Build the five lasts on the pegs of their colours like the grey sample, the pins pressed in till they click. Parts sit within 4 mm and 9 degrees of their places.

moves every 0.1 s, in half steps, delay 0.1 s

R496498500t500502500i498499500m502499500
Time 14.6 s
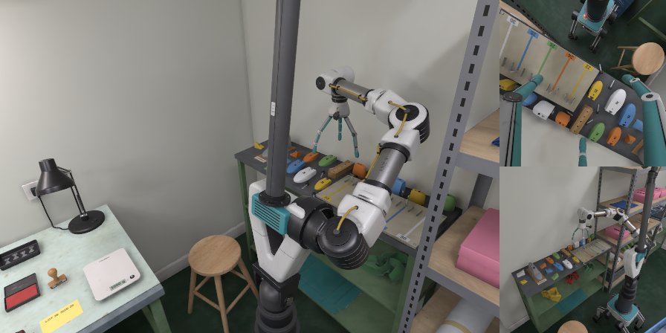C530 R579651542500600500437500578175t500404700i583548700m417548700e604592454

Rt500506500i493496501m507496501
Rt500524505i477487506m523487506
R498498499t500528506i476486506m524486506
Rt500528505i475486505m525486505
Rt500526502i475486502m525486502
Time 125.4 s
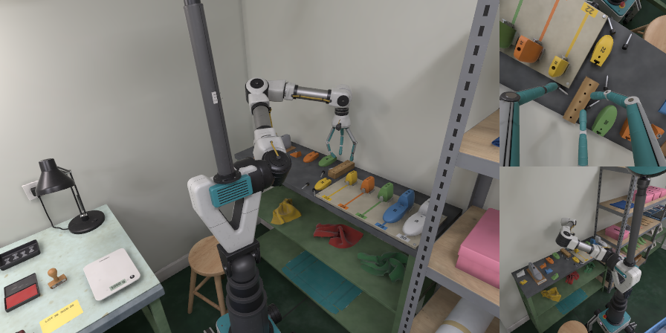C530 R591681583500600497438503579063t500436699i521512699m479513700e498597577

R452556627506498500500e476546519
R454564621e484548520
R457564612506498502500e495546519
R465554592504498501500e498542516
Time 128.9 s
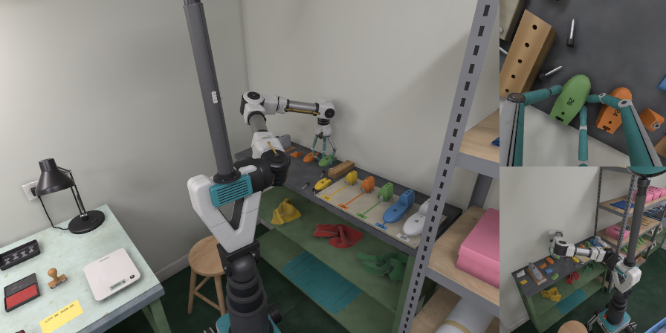C530 R580702612500600500436500577042t500447700i511509700m488509700e493610582

R509444460
R512422447
R513406432
R517394421
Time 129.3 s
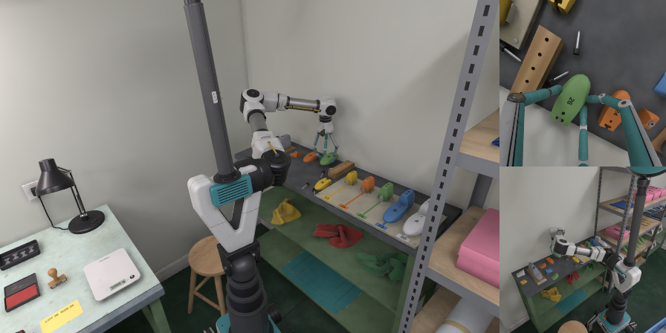C530 R582694606500600501436500577041t500447701i510508700m488509700e493605580

R520390413e512440475
R522396403
R525408396
R526426386
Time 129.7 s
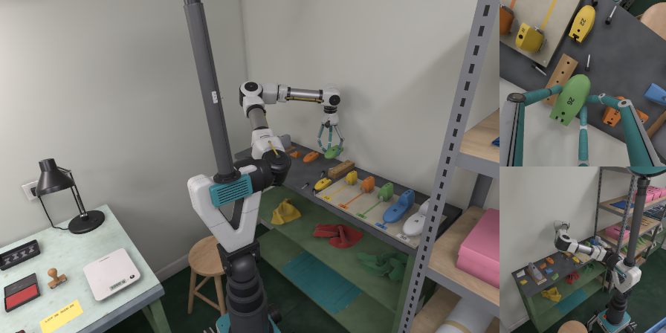C530 R585678593500600501436499577041t500446701i510508700m488509700e494595575

R527442378498498499500
R530462370e536458479
R530476364
R533488358
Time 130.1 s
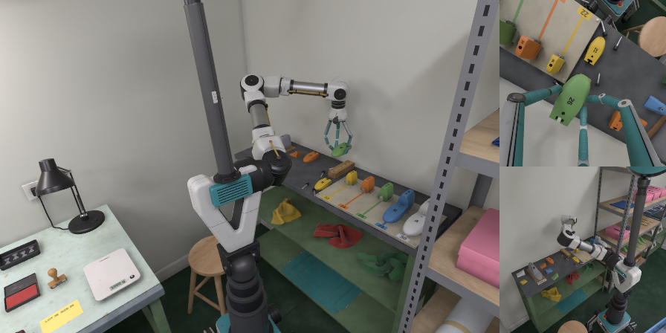C530 R590669572500600501436499577041t500446701i510508700m488509700e498587571

R533494356
R533498356500498500500
R534502355
R531510356e578468476
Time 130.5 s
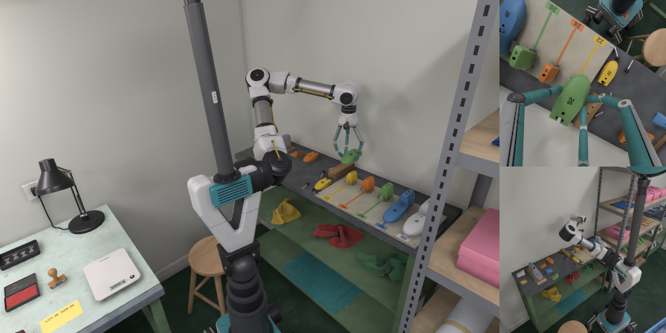C530 R595669553500600501435499576041t500447701i510508700m488509700e506582568

R533518356e585472474
R532526360e590476472
R530532364e594480472
R528542376
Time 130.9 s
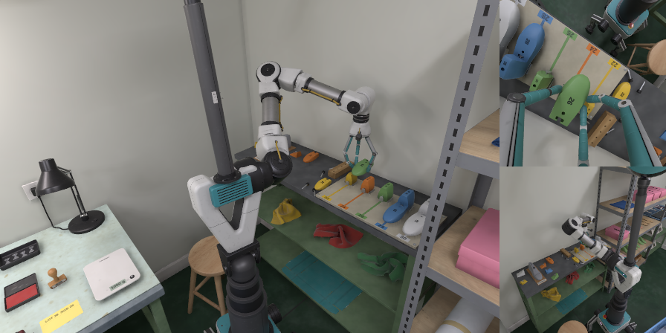C530 R601672531500600502435499576041t500446701i510508700m488508700e519576563

R525550390498498499500
R520558409
R514560428
R508558452
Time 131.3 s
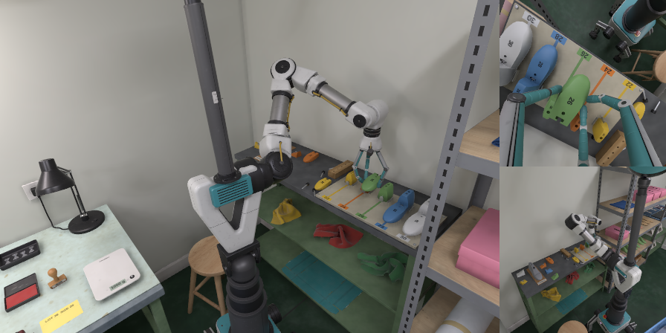C530 R605682514500600502434499575041t500446701i510508700m488508700e533575559

R502554471
R501542485
R498530493
R500516496
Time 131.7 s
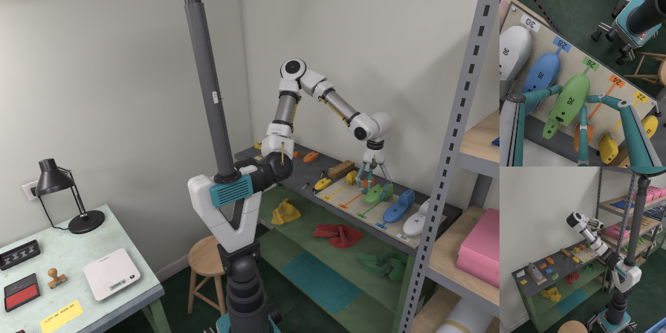C530 R606689510500600501434499575041t500446701i510508700m488508700e538576558

hold
hold
hold
R499498497
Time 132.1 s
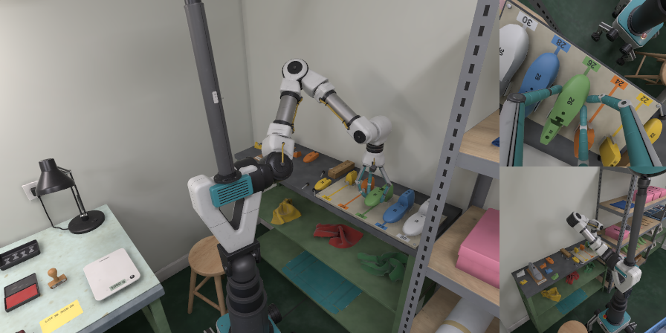C530 R606691510500600501434499575041t500446701i510508700m488508700e539576558

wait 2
R503498499499500502500
R506500500497502503500
R509504504493502506500
R512508507492502505500
R511510506492502505500
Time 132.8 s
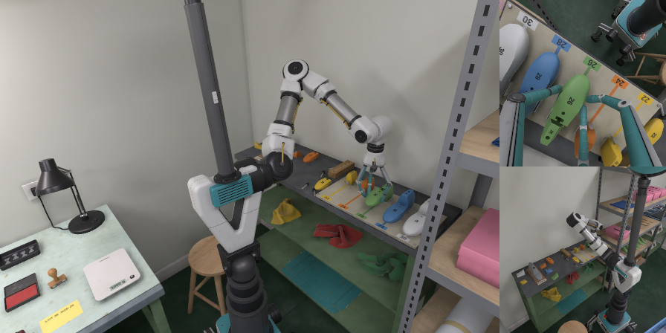C530 R607691511498600499435500576041t500446701i510508700m488508700e540578559

R509512505
R506516502
R502520501499500502500
R500528500
